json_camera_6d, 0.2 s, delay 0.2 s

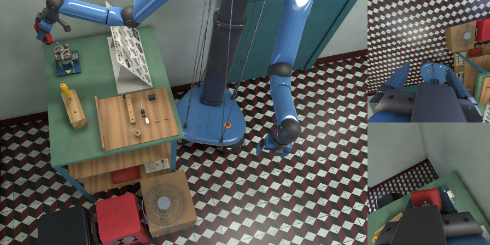R -682 -427 1399, -61 34 71, 5 -88 47, 46. L 366 127 1233, -4 46 89, -99 -15 3, 94. Base. Camera 1356, 4 -46 -89
{"right": {"position": [-0.682, -0.427, 1.399], "rotation": [-0.789, -0.320, -0.524, 0.049, -0.884, 0.466], "gripper": 0.046}, "left": {"position": [0.366, 0.127, 1.233], "rotation": [-0.148, 0.876, -0.459, -0.988, -0.150, 0.031], "gripper": 0.094}, "base": [0.000, 0.000, 0.000]}

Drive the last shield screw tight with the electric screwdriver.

{"right": {"position": [-0.682, -0.424, 1.408], "rotation": [-0.799, -0.313, -0.513, 0.049, -0.885, 0.463], "gripper": 0.036}, "left": {"position": [0.364, 0.127, 1.233], "rotation": [-0.148, 0.876, -0.459, -0.988, -0.150, 0.032], "gripper": 0.094}, "base": [0.000, 0.000, 0.000]}
